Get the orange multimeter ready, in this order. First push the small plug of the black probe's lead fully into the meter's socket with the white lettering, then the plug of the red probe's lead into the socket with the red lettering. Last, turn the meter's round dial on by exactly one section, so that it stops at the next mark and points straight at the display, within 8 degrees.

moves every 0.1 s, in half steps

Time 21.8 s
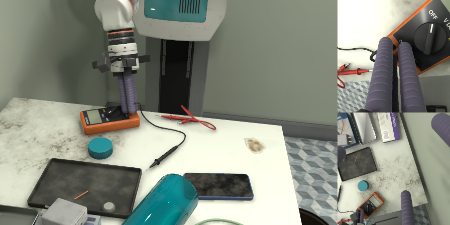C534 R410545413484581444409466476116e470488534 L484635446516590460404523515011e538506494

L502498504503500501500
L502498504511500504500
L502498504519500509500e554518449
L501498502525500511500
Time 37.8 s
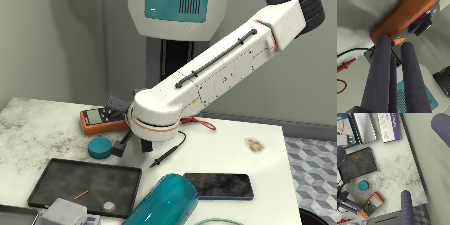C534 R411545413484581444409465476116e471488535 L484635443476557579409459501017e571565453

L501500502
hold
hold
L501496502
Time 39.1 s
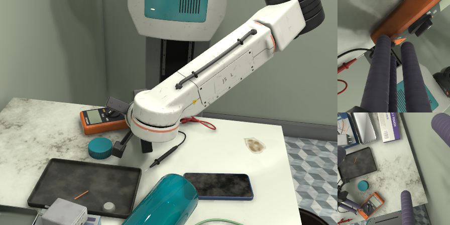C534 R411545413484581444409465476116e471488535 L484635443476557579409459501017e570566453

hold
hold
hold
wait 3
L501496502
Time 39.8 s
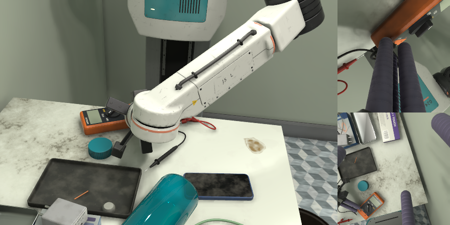C534 R411545413484581444409465476116e471488535 L484635443476557579409459501010e570566453

L501494502
L501488502
L501484502
L501486502
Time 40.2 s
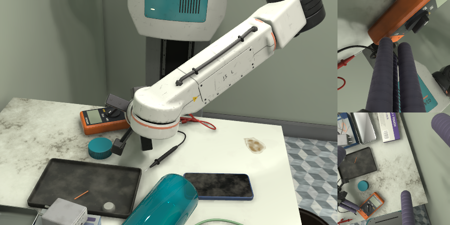C534 R411545413484581444409465476116e471488535 L484633443476557579409459501010e571564453

L502492504
hold
hold
L501500502485500496500
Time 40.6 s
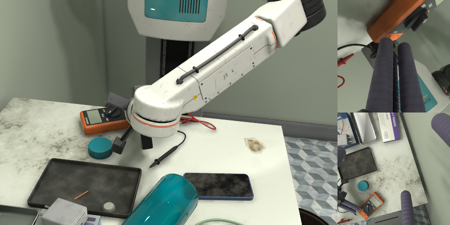C534 R411545413484581444409465476116e471488535 L484633443476558578409459502010e571564453

L501500502470500492500
L501496506464500488500
L500494509466498487500e510444513
L499494507466498489500
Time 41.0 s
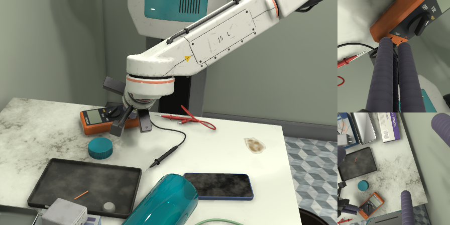C534 R411544413484581444409465476116e471488535 L484632444481577560405469511010e574551456

L501494506466500489500
L501494506466500487500
L499494507466500487500
L500494509466500489500
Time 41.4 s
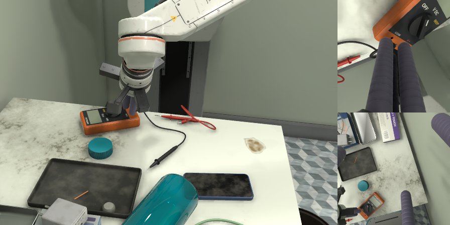C534 R411545413484581444409466476116e470488535 L484631445489592538403481517010e573538461

L500494509466498489500e486446526
L500494509464498488500e478446530
L500496509466500487500
L500496509466500489500
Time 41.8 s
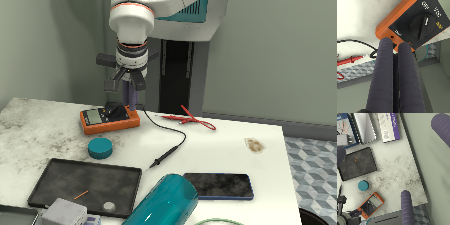C534 R411545413484581444409465476116e470488534 L484631447498599513402495519010e569525468

L499496507466500489500
L499494507466500487500
L501496506466500487500
L502496504466500489500e442456555
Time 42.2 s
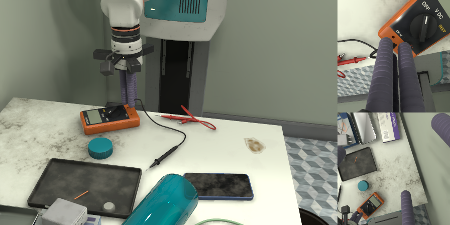C534 R410545413484581444409465476116e471488534 L483631448507599487402509519010e558512479

L502496504469500490500
L503496501480500494500
L503498501
Le501506493
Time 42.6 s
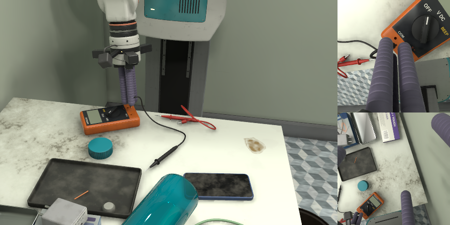C534 R410545413484581444409466476116e470488534 L483630448510596475403515517010e550506487

hold
hold
L500504504
L500510504
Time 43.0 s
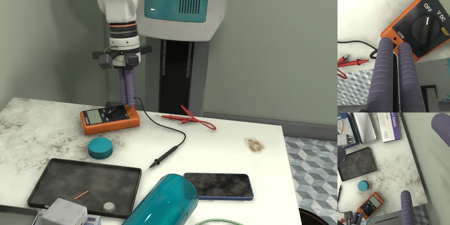C534 R410545413484581444409466476116e470488534 L483631448510596475403515517010e550507487

L501512502
L502510499
L504506498
L504502498
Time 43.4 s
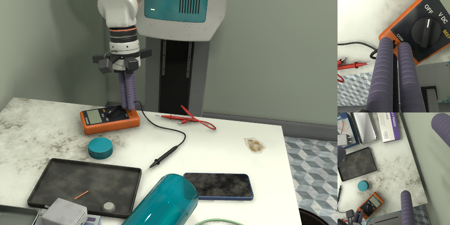C534 R410545413484581444409466476116e470488534 L483633448510596476403515517010e548508486

L504502498
hold
L502500499
L502500499
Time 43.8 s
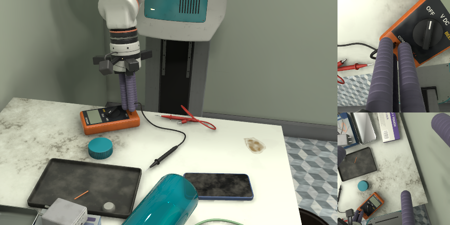C534 R410545413484581444409466476116e470488534 L484634447510596476403515517010e548508486

hold
L502500499
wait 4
L501500502
hold
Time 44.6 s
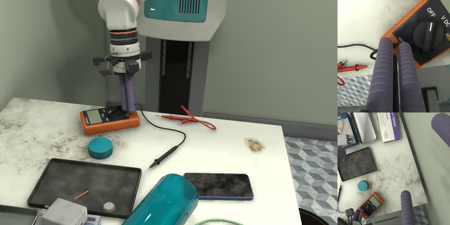C534 R410545413484581444409465476116e470488534 L484634447510596475403515517010e548509486

L501502502
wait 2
Le507512486
Le518520472
Le525526464
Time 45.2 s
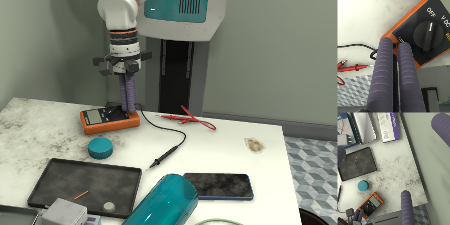C534 R410545413484581444409466476116e470488534 L484634447511596475403515517010e550510483

Le528530461
Le529532462
Le527534463
L502500504497500499500e515524475
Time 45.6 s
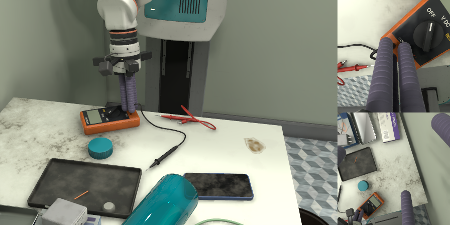C534 R410545413484581444409466476116e470488534 L484634447510596475403515517010e556516476

L502500504490500498500e490504498
L500500504487500495500
L500500504486498493500
L502500504484500494500e470494516
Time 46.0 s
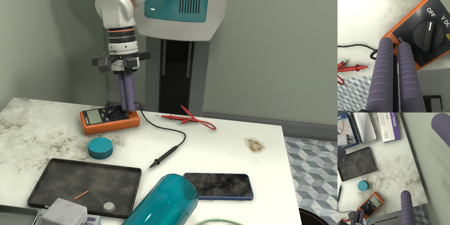C534 R411545413484581444409465476116e470488534 L483634447514593466403520515010e551514479

L502502504485500496500
L502504504488500497500e477502508
L502504504489500496500
L502506504494500496500
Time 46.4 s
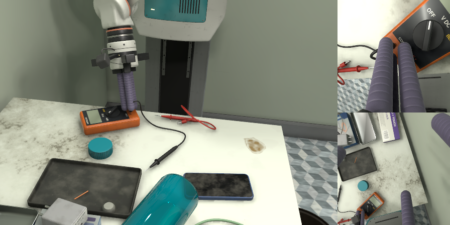C534 R411544413484581444409465476116e470488534 L483634447517588456404525513010e545512483

L502508504497500497500
hold
hold
L502502504
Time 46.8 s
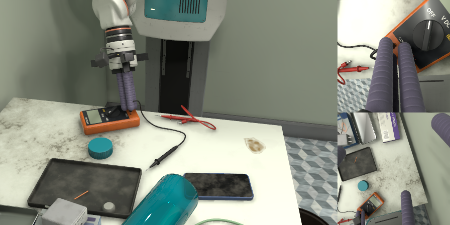C534 R410545413484581444409465476116e470488534 L483634448518587454404527512010e543512484

L502498504
hold
hold
hold
